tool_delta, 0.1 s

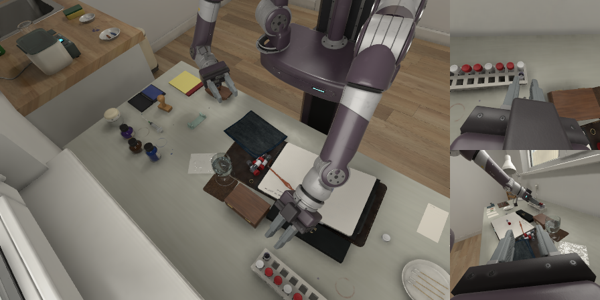R -74 581 635, 41 17 -90, -91 -1 -42, 46. L 36 670 192, -58 68 -45, -56 7 82, 25. Camera 768, -11 81 58, 99 14 0

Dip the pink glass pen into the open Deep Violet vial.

R500500500500500500500 L491524480493484528500
